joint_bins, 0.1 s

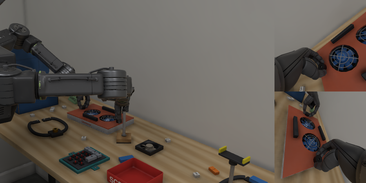R joints 89 25 -110 79 97 -34 -7, 591 -26 41, 0 -1 -100, 53 85 -1, 18, tips 11 22 104, 20 52 105, 5 54 106, -8 34 51, -17 33 46. L joints 104 42 -129 110 48 -62 105, 539 203 41, -2 0 -100, -95 -32 2, 18, tips 13 -24 104, 21 -54 105, 5 -56 105, -8 -34 52, -17 -33 47. Torso joints 671. Base. Camera -202 -1167 629, 59 75 -31, 79 -61 3

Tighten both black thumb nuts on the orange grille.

131 127 125 130 121 128 141 10 128 128 128 128 128 128 128 128 128 127 128 127 128 128 127 122 135 137 128 128 132 112 12 128 128 128 128 128 128 128 128 128 128 128 127 128 128 128 127 128 128 128
